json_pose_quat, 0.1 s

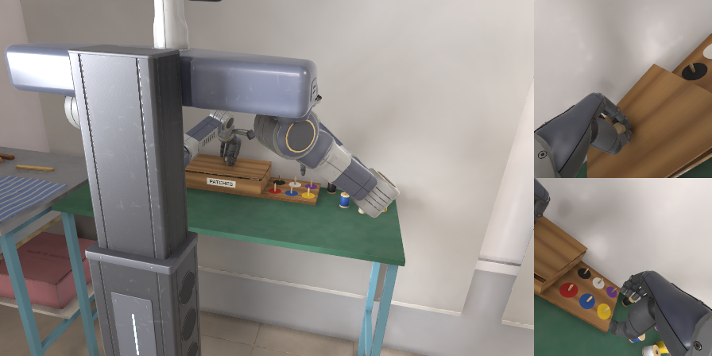R 587 -189 143, 17 0 -98, 98 2 17, 56, tips 15 12 124, 21 82 125, 4 82 126, -13 82 122, -28 85 109. L 668 103 93, 7 16 -98, -100 7 -6, 5, tips 16 -33 123, 21 -49 124, 4 -58 126, -12 -48 121, -28 -50 110. Base. Camera -645 -347 631, 89 21 -40, 24 -97 4
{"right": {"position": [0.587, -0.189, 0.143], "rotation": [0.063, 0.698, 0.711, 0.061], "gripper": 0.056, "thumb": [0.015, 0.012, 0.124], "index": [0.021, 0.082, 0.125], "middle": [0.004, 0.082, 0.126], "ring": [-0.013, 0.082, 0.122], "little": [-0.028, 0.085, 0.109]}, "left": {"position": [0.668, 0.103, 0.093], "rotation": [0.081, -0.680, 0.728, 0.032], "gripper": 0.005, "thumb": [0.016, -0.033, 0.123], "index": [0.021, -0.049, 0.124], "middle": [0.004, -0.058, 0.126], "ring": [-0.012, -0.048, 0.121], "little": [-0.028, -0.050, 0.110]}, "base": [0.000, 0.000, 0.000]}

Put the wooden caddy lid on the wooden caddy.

{"right": {"position": [0.588, -0.189, 0.143], "index": [0.021, 0.083, 0.125], "little": [-0.027, 0.084, 0.109]}, "left": {"position": [0.667, 0.103, 0.083], "rotation": [0.080, -0.680, 0.728, 0.035], "gripper": 0.000, "thumb": [0.016, -0.052, 0.117], "index": [0.021, -0.045, 0.123], "middle": [0.005, -0.040, 0.116], "ring": [-0.012, -0.045, 0.120]}}
